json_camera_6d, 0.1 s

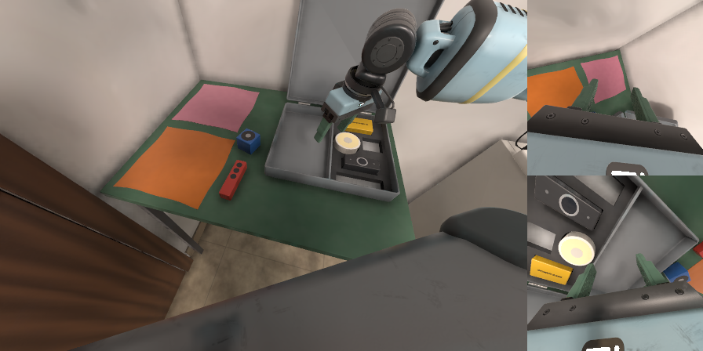R 175 -114 474, -11 47 87, -86 40 -33, 72. L -245 -368 286, -7 -5 100, 67 -75 1, 59. Base. Camera 417, 0 -58 -81
{"right": {"position": [0.175, -0.114, 0.474], "rotation": [0.503, 0.787, -0.358, -0.857, 0.398, -0.327], "gripper": 0.072}, "left": {"position": [-0.245, -0.368, 0.286], "rotation": [-0.742, -0.664, -0.088, 0.666, -0.746, 0.013], "gripper": 0.059}, "base": [0.000, 0.000, 0.000]}

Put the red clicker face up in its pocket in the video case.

{"right": {"position": [0.125, -0.099, 0.464], "rotation": [0.355, 0.828, -0.434, -0.930, 0.265, -0.255], "gripper": 0.068}, "left": {"position": [-0.245, -0.368, 0.286], "rotation": [-0.742, -0.664, -0.088, 0.666, -0.746, 0.012], "gripper": 0.059}, "base": [0.000, 0.000, 0.000]}
